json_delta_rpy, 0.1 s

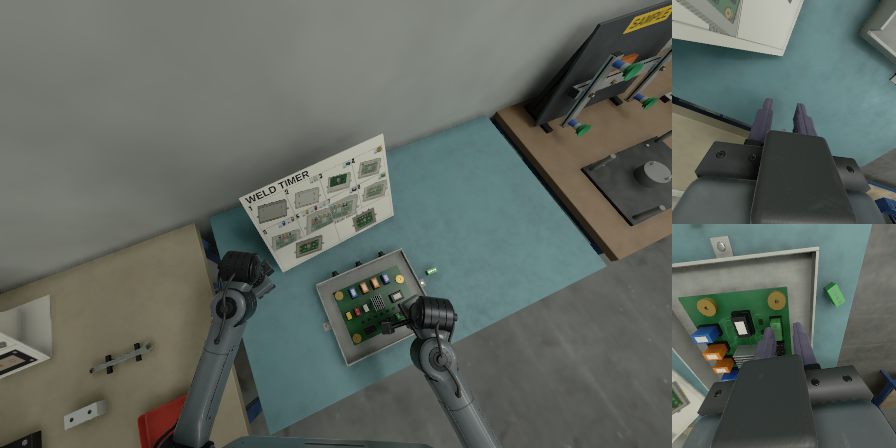R 251 -198 918, 0 0 -100, -86 -51 0, 27. L 330 209 937, 0 0 -100, -73 -68 0, 32. Base. Camera 216 2 1714, 36 1 -93, 3 -100 0

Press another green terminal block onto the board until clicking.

{"right": {"position": {"x": -7.5, "y": -7.9, "z": -0.4}, "rotation": {"roll": 0.0, "pitch": 0.0, "yaw": 3.6}, "grip": 0.30}}
